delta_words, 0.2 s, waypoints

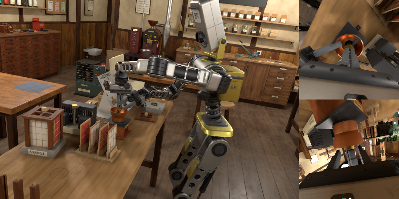R -94 498 1284, -67 26 -69, 72 0 -70, 52. L -110 489 1266, 0 100 0, -97 0 -23, 5. Base. Camera 663, 4 33 94, 99 -11 0

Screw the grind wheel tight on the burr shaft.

R left 12 down 5 near 14 tipaway 0 close 40 L right 0 close 5 B500500500
